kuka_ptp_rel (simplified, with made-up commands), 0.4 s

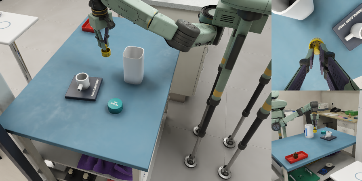R joints -83 114 75 81 67 107 -159, 644 317 154, 0 -1 -100, 45 89 -1, 13. Torso joints 618. Base. Camera 183 1042 748, 27 -63 -73, -92 -39 0

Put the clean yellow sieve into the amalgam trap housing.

PTP_REL {A1 7.29, A2 -0.20, A3 6.98, A4 -22.29, A5 4.59, A6 1.33, A7 4.08}
GRIP(7.8)
